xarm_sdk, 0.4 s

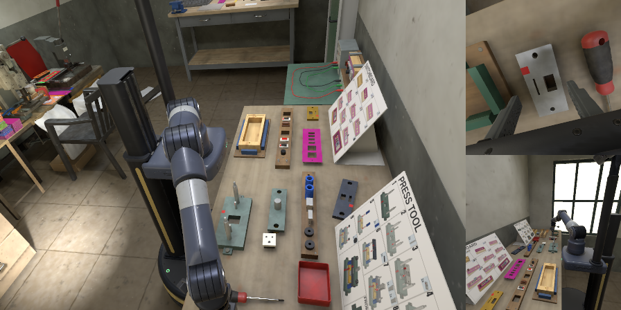R 308 -617 891, 1 0 -100, 3 100 0, 69. Base. Camera 481 -894 1680, -22 75 -62, 98 18 -12
arm.set_servo_cartesian([307.6, -616.8, 891.1, -179.8, 0.4, 178.4])
arm.set_gripper_position(537)
base.move(0.0, 0.0, 0.0)

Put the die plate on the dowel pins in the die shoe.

arm.set_servo_cartesian([301.9, -614.9, 860.8, -179.8, 0.4, 178.4])
